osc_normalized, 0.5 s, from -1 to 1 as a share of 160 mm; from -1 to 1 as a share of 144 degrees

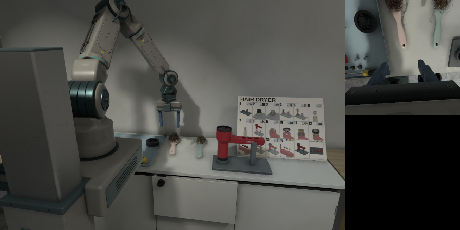R 481 -155 163, 1 0 -100, 2 -100 0, 70. Base. Camera -568 -400 557, 93 20 -31, 21 -98 -2

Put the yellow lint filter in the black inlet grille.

[0.102, 0.714, -0.261, 0.002, 0.001, 0.000, -0.28, 0.000, 0.000, 0.000]
